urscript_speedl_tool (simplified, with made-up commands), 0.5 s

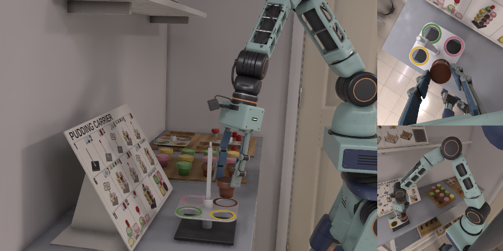R 108 339 1043, -18 98 -12, -59 0 81, 53. Base. Camera 474, 1 20 98, 100 -3 0

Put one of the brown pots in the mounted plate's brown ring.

speedl(in_tool([-0.008, -0.004, 0.065, 0.00, 0.00, 0.00]), a=5)
rq_move(175)
set_base([0.000, 0.000, 0.000])
